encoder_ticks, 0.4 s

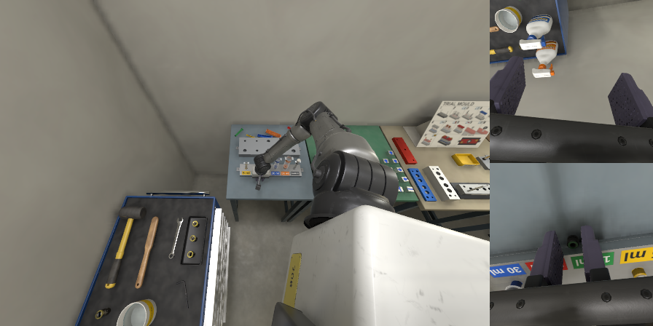R joints 6 68 -65 90 51 -38 107, 234 -486 36, 0 0 -100, 95 31 0, 24. L joints 15 107 6 113 114 -103 25, 338 487 673, 0 0 -100, 0 100 0, 94. Torso joints 646. Base. Head -71 60. Camera 182 -64 919, 16 -48 -86, -95 -32 0
2114,2820,1304,3078,2628,1619,3265,24,2224,3264,2119,3336,3349,875,2328,94,646,0,0,2048,1239,2726

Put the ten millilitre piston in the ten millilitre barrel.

2114,2809,1303,3058,2632,1626,3255,24,2224,3264,2119,3336,3349,875,2328,94,646,0,0,2048,1240,2726
